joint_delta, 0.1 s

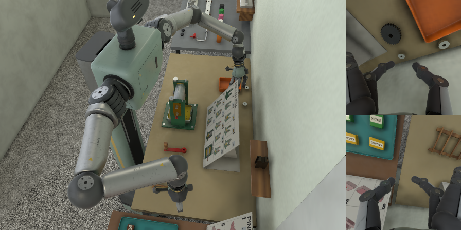R joints 109 73 -121 125 -76 -3 22, 391 -369 199, 0 0 -100, -46 89 0, 36, tips 0 -28 145, 23 102 129, 0 26 147, -23 102 129. L joints 24 75 -39 94 -59 -3 -15, 491 452 106, 27 -24 -93, 40 91 -12, 39, tips 0 29 145, 23 -103 129, 0 -27 147, -23 -101 131. Torso joints 797. Base. Camera 559 -730 1277, -26 57 -78, 93 36 -5

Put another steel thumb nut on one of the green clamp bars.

R500501500501500500500500t500500499i500500500m500500499r500500500 L535446471469495454353501t500500500i500500500m500500500r500497497 B500500500
